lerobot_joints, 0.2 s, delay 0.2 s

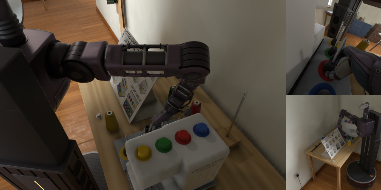R joints 8 99 -72 104 124 -60 -121, 89 -405 54, -35 -10 -93, -31 95 1, 31, tips 13 16 104, 20 59 106, 5 60 105, -9 36 47, -18 35 43. Torso joints 637. Base. Camera -371 -407 769, 69 11 -72, 13 -99 -2
{"j1.pos": 8.1, "j2.pos": 98.8, "j3.pos": -71.6, "j4.pos": 104.1, "j5.pos": 123.5, "j6.pos": -60.0, "j7.pos": -120.8, "grip.pos": 38, "thumb_x.pos": 13.3, "thumb_y.pos": 15.8, "thumb_z.pos": 104.5, "index_x.pos": 20.5, "index_y.pos": 58.8, "index_z.pos": 105.6, "middle_x.pos": 4.8, "middle_y.pos": 59.8, "middle_z.pos": 104.9, "ring_x.pos": -8.8, "ring_y.pos": 35.7, "ring_z.pos": 46.9, "little_x.pos": -18.3, "little_y.pos": 35.2, "little_z.pos": 42.7, "t1.pos": 636.9, "forward.pos": 0.0, "left.pos": 0.0, "turn_left.pos": 0.0}

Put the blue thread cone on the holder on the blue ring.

{"j1.pos": 8.4, "j2.pos": 100.9, "j3.pos": -71.5, "j4.pos": 106.0, "j5.pos": 124.1, "j6.pos": -60.2, "j7.pos": -120.6, "grip.pos": 60, "thumb_x.pos": 13.3, "thumb_y.pos": 9.1, "thumb_z.pos": 104.5, "index_x.pos": 20.4, "index_y.pos": 69.6, "index_z.pos": 105.5, "middle_x.pos": 4.8, "middle_y.pos": 70.4, "middle_z.pos": 104.9, "ring_x.pos": -8.3, "ring_y.pos": 33.2, "ring_z.pos": 51.0, "little_x.pos": -17.8, "little_y.pos": 33.7, "little_z.pos": 45.8, "t1.pos": 637.1, "forward.pos": 0.1, "left.pos": 0.1, "turn_left.pos": 0.0}
